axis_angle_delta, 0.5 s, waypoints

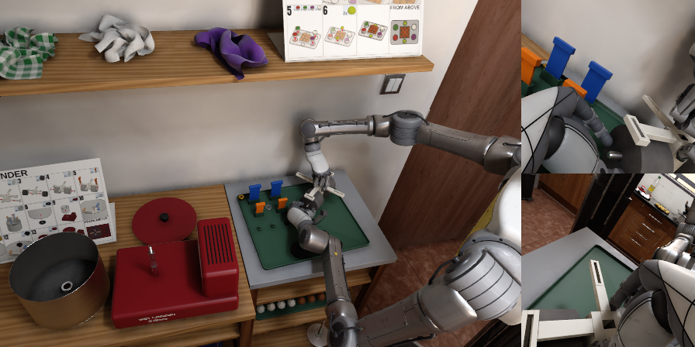R 655 -143 910, -4 -5 -100, -90 44 1, 18, tips 15 28 133, 17 77 135, 7 48 68, -11 46 60. L 639 -48 865, 15 -89 -44, -98 -17 2, 18, tips 15 -26 134, 16 -73 135, 7 -47 81, -11 -44 72. Base. Camera 176 842 1915, 46 -58 -67, -74 -67 7

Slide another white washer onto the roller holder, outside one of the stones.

right position: 0.0 0.0 0.1; gripper: 0.4; thumb: 0.3 4.0 -1.8; index: 0.6 -4.3 -1.9; middle: 0.0 0.0 0.0; ring: 0.0 -0.1 0.1
left position: -0.2 0.9 0.1; rotation: -0.36 -0.60 0.71 0.1; gripper: 1.6; thumb: 0.0 -0.2 0.0; index: 0.0 0.0 0.0; middle: 0.0 -0.1 -0.1; ring: 0.0 0.0 0.0
base: 0.0 0.0 0.0
